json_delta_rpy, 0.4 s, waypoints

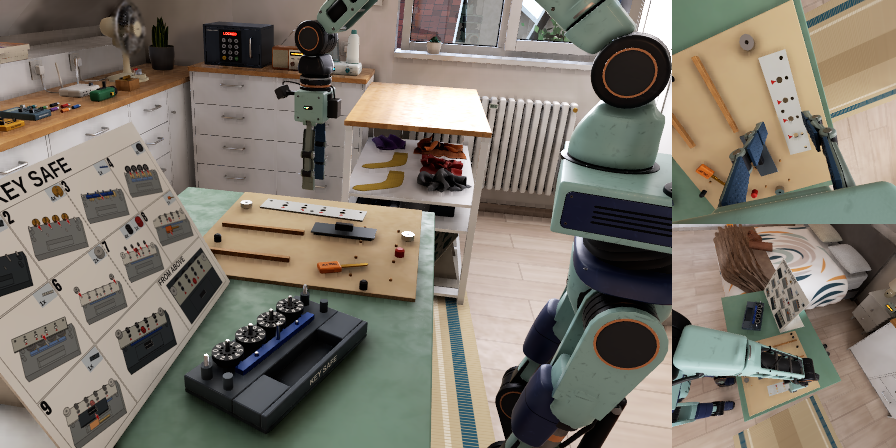R 581 -48 95, -1 0 -100, 13 -99 0, 63. Base. Camera 120 995 476, 33 -86 -40, -92 -38 5

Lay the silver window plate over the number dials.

{"arm": {"position": {"x": 2.6, "y": -7.3, "z": -29.1}, "rotation": {"roll": -0.2, "pitch": -0.3, "yaw": 0.4}, "grip": 0.48}, "base": {"forward": 0.5, "left": -0.4, "turn_left": 0.0}}
